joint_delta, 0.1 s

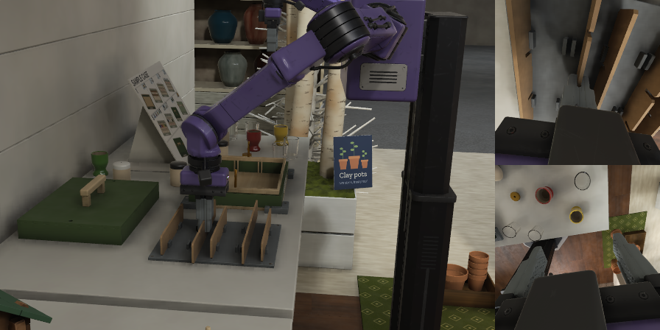R joints 126 101 77 126 -23 -146 86, 341 -421 321, 0 0 -100, 0 -100 0, 94. L joints 116 73 28 101 -72 -61 -51, 425 441 30, 0 0 -100, -100 2 0, 3. Torso joints 833. Base. Camera 222 1701 533, 9 -96 -28, -100 -10 2

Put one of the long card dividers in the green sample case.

L522513497511503476507497 B500500500
